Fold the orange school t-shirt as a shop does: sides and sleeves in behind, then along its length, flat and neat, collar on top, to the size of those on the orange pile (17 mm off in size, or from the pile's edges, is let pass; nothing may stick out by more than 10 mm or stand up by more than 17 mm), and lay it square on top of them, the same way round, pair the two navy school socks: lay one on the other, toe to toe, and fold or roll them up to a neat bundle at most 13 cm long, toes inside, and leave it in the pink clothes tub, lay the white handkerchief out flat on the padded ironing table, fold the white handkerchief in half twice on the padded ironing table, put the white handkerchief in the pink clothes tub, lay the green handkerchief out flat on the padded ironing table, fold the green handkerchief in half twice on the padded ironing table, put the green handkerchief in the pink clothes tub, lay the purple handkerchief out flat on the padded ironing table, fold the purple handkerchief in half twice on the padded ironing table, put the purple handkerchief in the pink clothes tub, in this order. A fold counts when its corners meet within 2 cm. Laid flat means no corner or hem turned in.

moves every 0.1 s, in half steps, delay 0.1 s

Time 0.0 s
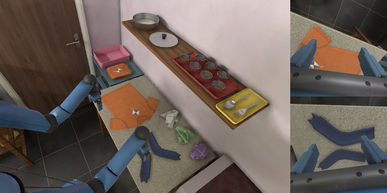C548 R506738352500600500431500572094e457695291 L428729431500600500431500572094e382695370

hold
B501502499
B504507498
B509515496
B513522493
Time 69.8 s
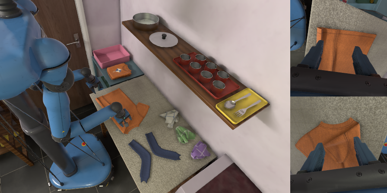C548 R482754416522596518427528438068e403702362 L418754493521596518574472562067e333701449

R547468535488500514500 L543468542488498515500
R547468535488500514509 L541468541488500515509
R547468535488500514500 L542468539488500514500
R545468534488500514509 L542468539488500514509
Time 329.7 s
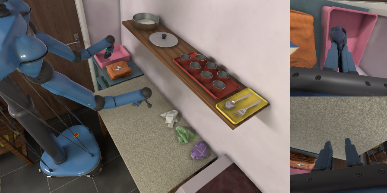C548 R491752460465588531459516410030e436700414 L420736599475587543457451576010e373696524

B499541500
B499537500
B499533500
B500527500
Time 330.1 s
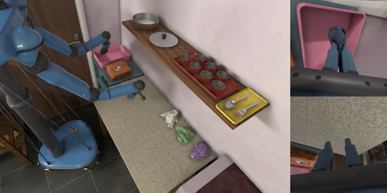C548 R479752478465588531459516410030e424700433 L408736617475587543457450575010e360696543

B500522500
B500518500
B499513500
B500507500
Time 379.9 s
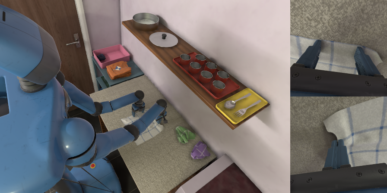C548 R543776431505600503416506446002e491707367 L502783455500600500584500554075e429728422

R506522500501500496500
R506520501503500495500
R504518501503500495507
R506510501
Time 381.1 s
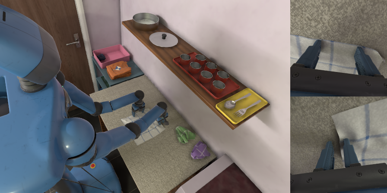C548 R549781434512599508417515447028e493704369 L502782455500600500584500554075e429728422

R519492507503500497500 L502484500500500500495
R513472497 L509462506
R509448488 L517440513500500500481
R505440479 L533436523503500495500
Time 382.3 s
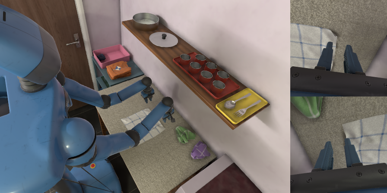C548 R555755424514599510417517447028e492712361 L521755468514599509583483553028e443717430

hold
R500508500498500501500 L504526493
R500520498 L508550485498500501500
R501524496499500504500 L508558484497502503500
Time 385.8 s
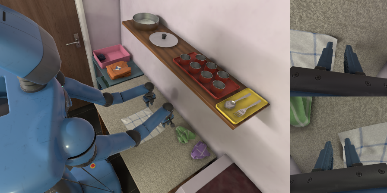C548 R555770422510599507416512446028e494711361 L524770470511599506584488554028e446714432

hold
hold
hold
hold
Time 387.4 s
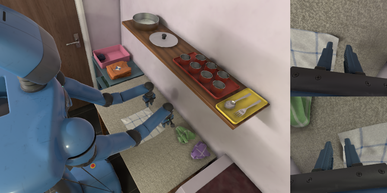C548 R555771422509599506416510446028e494710362 L524771469509599505584489554028e447714432

R503542505496500509500 L502542499496500509500
R500530502 L502530499
R499516498500500502500 L500518498
R499510498 L499512498
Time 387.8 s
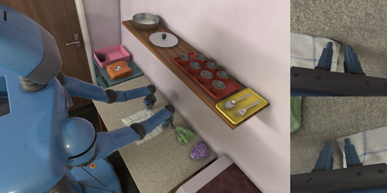C548 R555781423503600502416503446028e500701367 L525781469503600502584497554028e452707434

R500510500500500500494 L499510498500500500495
R496508499 L498506500
R496502499500500498489 L496502499500500500489
R495502497 L495502497
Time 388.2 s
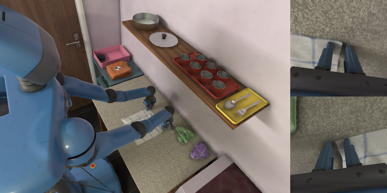C548 R555783423502600502416503446022e500699368 L525783469503600502584497554028e453707434

R495500497500500500494 L495502497500500500494
R495502497 L495502497
R495502497500500500497 L495502497500500500497
R495500497 L493502496
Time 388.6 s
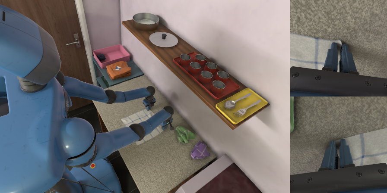C548 R554783422503600502416504446011e499702366 L524783468503600502584497554011e451708434

R495502497500500500494 L493502496500500500495
R495502497 L493502496
R495500497
L496502499
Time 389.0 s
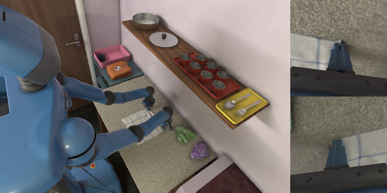C548 R553783421503600502416504446000e497705364 L522783468503600502584497554002e449711433

hold
hold
R500488500500500502510
R502476500497500503515
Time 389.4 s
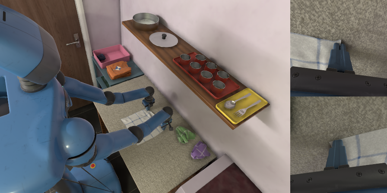C548 R553783421503600502416504446000e497706364 L522783468503600502584497554002e449711433

R507472504497500505500
R509474506497500505520
R511476507497500505500
R509478506497500505500
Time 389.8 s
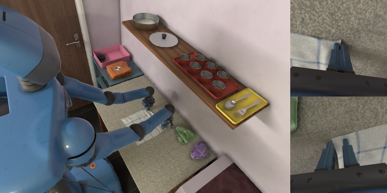C548 R554777422500600500416500446026e499701366 L522783467503600502584497554002e449711433

R505484503
hold
hold
hold
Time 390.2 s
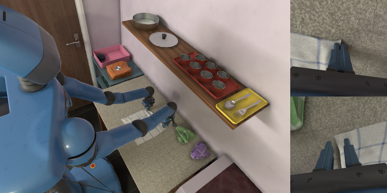C548 R555774423497600498416497446026e502696369 L522783467503600502584497554002e449711433

R500502500
R500510500e501506502 Le498514500
R500518500e501518502 Le496526499
R500524500e500526500 Le496532499
R500524500e500526500 Le498528500
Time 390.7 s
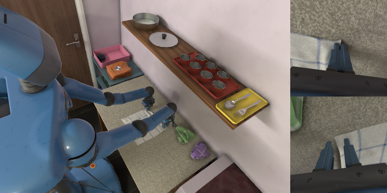C548 R555777423497600498416497446026e502698369 L522783467503600502584496554002e449714433

R500518500e500518500 Le498522500
R500508500e504510501
hold
hold
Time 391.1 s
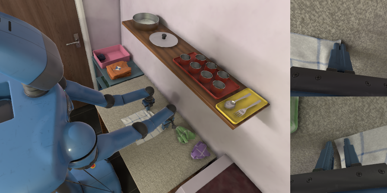C548 R555781423497600498416497446026e502702369 L522783467503600502584497554002e448718432

R498504500
R498508501
R498510501500500502500
R498508500500500502496
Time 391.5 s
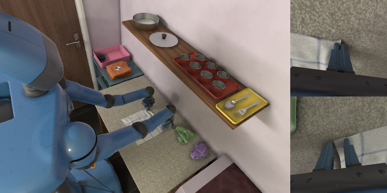C548 R555782423497600498416496446026e502702369 L522783467503600502584497554002e448718432

R498504500
R496502499500500498492
R496500499
R495502497500500500495
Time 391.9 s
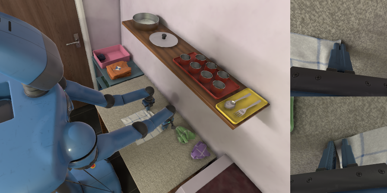C548 R554783423497600498416497446018e502701369 L522783467503600502584497554002e448718432

R497500497
R497500497500500500497
R497500497
R495500497500500502497
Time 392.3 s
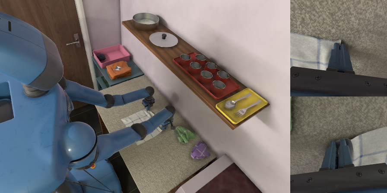C548 R554783422497600498416497446010e501704368 L522783467503600502584497554002e448718432

hold
R497500497500500500495
R497500497
R497502497
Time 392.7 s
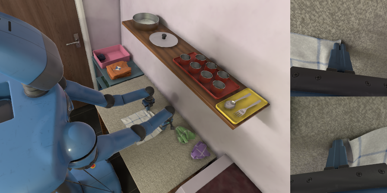C548 R553783422497600498416496446000e500706367 L522783467503600502584497554002e448718432

R496502499
hold
hold
R500490500500500498510
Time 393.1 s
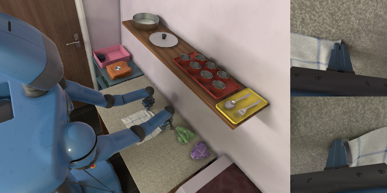C548 R552783421497600498416496446000e500707367 L522783467503600502584497554002e448718432

R502480500501500496515
R502476500
R502476500502500499526
R501476502502500499500
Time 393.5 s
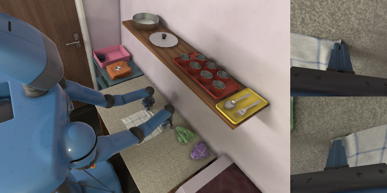C548 R553779421499600499416498446001e498710365 L522783467503600502584497554002e448718432

R501480502500500498500
R500488500
R500496500
hold
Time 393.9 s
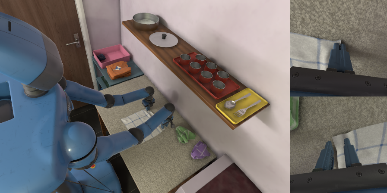C548 R553775422500600500416500446026e497711365 L522783467503600502584497554002e448718432

hold
R500508508
R500516515
R502518517
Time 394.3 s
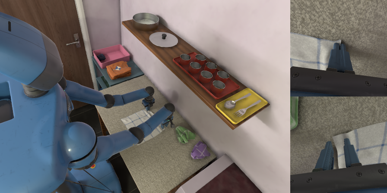C548 R553777423500600500416499446026e498710365 L522783467503600502584497554002e448718432

R500518516
R499516510502500499500
R499516504
R500516500
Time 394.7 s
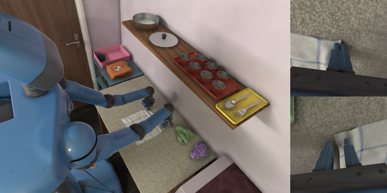C548 R553781425500600500416500446026e499706368 L522783467503600502584497554002e448718432

R500514500500500500496
hold
R498502500500500500492
R495502497
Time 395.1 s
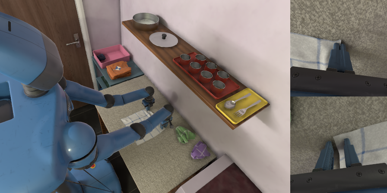C548 R553783425500600500416500446026e500705369 L522783467503600502584497554002e448718432

R495502497500500500488
R497502497
R495502497500500500496
R495502497
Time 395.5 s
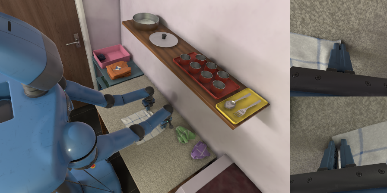C548 R552783425500600500416500446011e499707368 L522783467503600502584497554002e448718432

R495502497500500500497
hold
R494502499500500500495
R495502497
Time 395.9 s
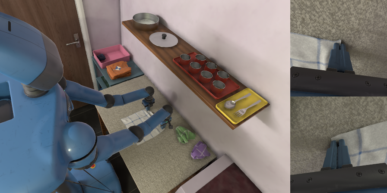C548 R551783424500600500416501446002e497709367 L522783467503600502584497554002e448718432

R495502497
hold
hold
hold
R497488497500500498500 L497488497500500498500
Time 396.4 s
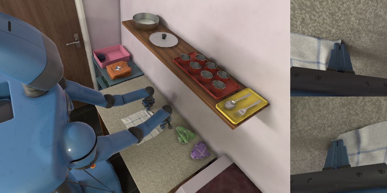C548 R551783424500600500416501446002e497710366 L522783467503600502584497554002e448718432

R493472496503500495500 L493474496501500496500
R491462496504500493500 L493466496503500497500
R489462493504500493500 L491464496503500495500
R483460487507500489500 L482460489506500491500
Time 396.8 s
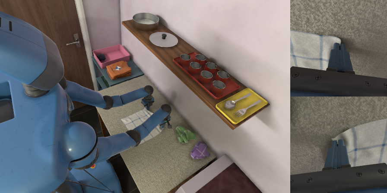C548 R549778423504600502416505446002e493716363 L521778467505600503584494554002e446721431

R474458481510500486500 L473458483507500487500
R469456478510500486500 L468456480510500486500
R468456480508500485500 L468456481510500486500
R466468479508500485500 L466468481508500485500
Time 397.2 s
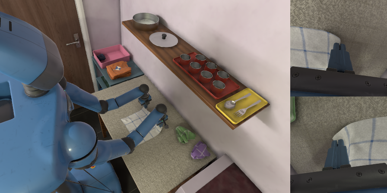C548 R544768420513599509417516447002e484726355 L516769464514599509583484553002e437729426

R467482477507500487500 L466480479507500487500
R467486477507500487500 L467486477507500487500
R466486479507500487500 L467486477509500488500
R466486479509500488500 L464486479509500488500
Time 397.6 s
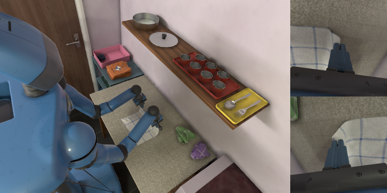C548 R537763415524596515419528448002e475734347 L508763459524596515581472552002e426736420

R467486477509500488500 L464486479507500487500
R465494477507500487500 L464494479507500487500
R463504476507500487500 L465504477507500487500
R463508476507500487500 L465510477507500487500
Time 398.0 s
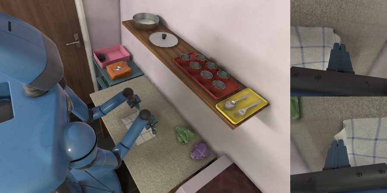C548 R529760410533592521423539450002e466739339 L500761454533592521577461550002e414741414

R463508476507500487500 L463508476509500488500
R463508476507500487500 L461506476509500488500
R461510476509500488500 L461508476507500487500
R461518474510500486500 L461518476508500485500
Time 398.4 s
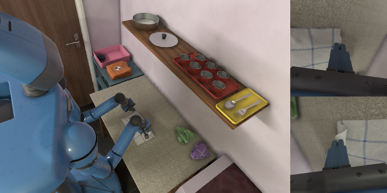C548 R521762404542587527427549453002e457743327 L492762449542587527573450547002e399744408

R461526474510500486500 L461528476510500486500
R461530476510500486500 L461530476510500486500
R461530476510500486500 L461530476510500484500
R470528480507500487500 L470528480507500487500
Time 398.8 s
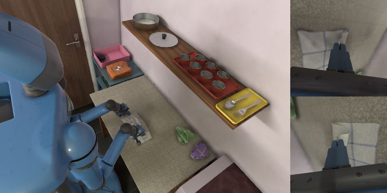C548 R512767398551580533433560457002e447744312 L483768443551580533567440543002e380744402

R479524486504500491500 L479524486504500493500
R484522490503500495500 L484522490503500495500
R486522490503500497500 L486522490503500495500
R491514494 L491514494
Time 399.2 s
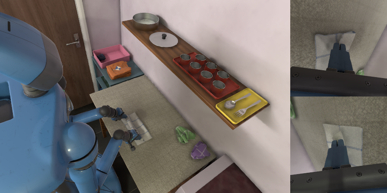C548 R506773395556574536437567460002e443743301 L477773439556574536563433540002e368741399

R496504499500498498500
hold
R500500500500500500500
hold
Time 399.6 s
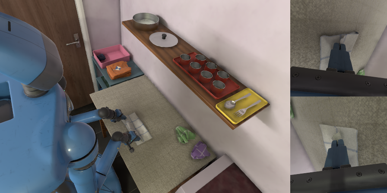C548 R505775394557573537439568460002e442743299 L476775439557573537562432540002e365741399

R499502498500500498500 L498502500500500498500
R495508497503500497500 L492510498503500497500
R491516494503500495500 L489516495503500495500
R491518494503500495500 L489516495504500493500
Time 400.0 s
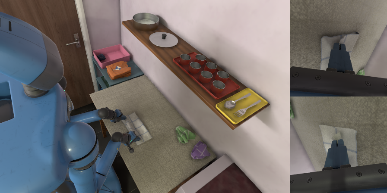C548 R505776394558572537439569461002e442743298 L476776439558572537561431539002e364740399

R495514495503500495500 L492514498503500495500
R499506498 L496508499
hold
R500500500
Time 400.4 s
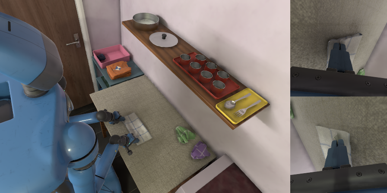C548 R503779393560569539442572462002e441742295 L474779438561570539558428538002e360739399

hold
R500498500500500500510 L500498500500500500510
R499498498500500500507 L498498500500500500507
R499498498500500500514 L498498500500500500514
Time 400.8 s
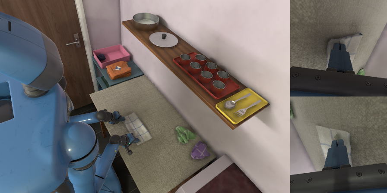C548 R503778393560570539442572462002e441742295 L474779438561570539558428538002e360739399

R498498500 L498498500
R497494497500500500511 L495494497500500500506
R491488494 L489488493
R486484490500500500511 L488484491
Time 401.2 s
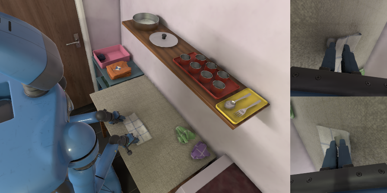C548 R503778392560570539442572462015e441742294 L473778437561570539558428538018e359739399

R484484490 L486484490
R486484490 L485484492
R485482492 L485482492
R492476492497500505504 L489478495497500505506
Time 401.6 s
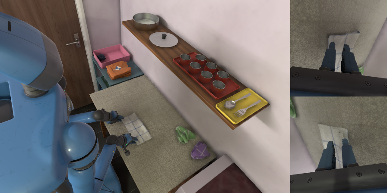C548 R499773390560570539442572462019e441741290 L469774435560570539558428538018e355737399

R504464493490500516500 L495464505490500516500
R512452493485500525504 L501452513486500523509
R516448494483500527500 L502448515483500527500
R516448494481500526503 L502448515482500529512
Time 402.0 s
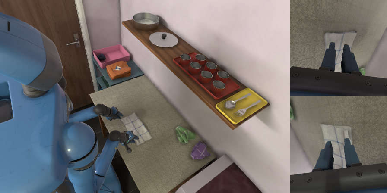C548 R500765388550580533433560457027e441743296 L469766436551579533567439543025e362740398

R514448493483500527500 L502446515482500529500
R512456495486500521500 L501456511486500521500
R505478497491500512500 L501478504493500511500
R500494498
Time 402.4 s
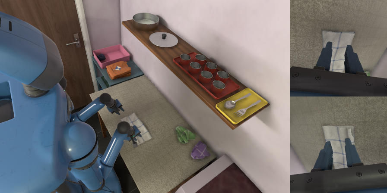C548 R503755387536590524424543451030e448744313 L469756439537590523576457549030e382744402

R499498498500502500500
hold
hold
R507522506494500509493 L508522502494500509492
